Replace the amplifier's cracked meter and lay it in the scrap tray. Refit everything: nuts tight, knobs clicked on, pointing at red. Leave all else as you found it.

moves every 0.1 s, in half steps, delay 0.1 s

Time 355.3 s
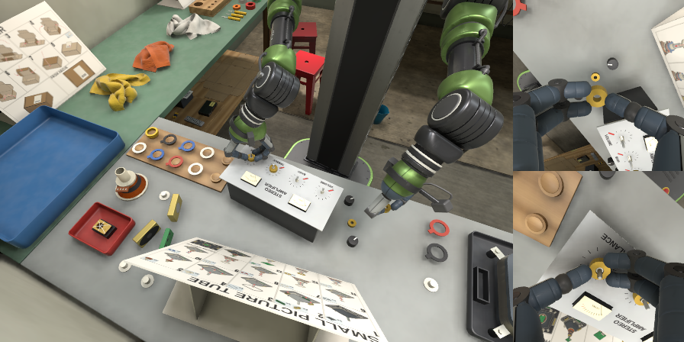C555 R491646364501600499600499502012t500485629i512514630m488514630e516565447 L565635318500600500416500445013t500515630i512484631m488486630e612567409

R500500503503642500500
R499500502503642500500m500495498
R500500503503642500500
R500500503503644500500
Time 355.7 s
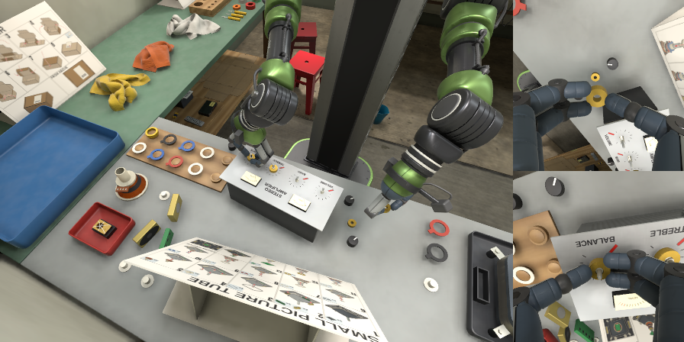C555 R491647364500600499569499427012t500485629i512513630m488514630e513560433 L564635318500600500416500445013t500515630i512484631m488486630e612567409

R500500503501644498500 Li500506497m500502499
R500500503501644498500
R500500503501642498500
R500500503502642497500
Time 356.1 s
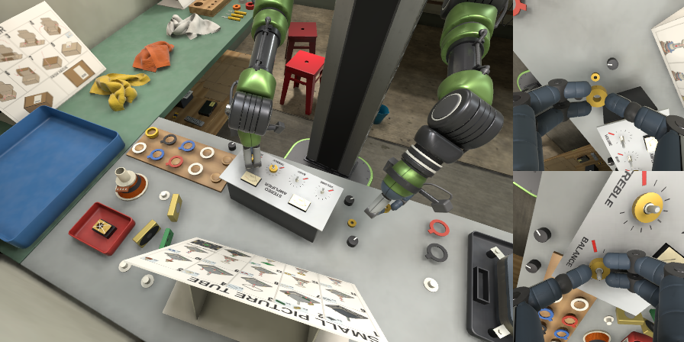C555 R491647364499600499492499400012t500485629i512513630m488514630e508557426 L564635318500600500416500445013t500515630i512484631m488486631e612567409

R500500503500642497500
R499500502500644497500
R499500502500644497500
R499500502500644497500
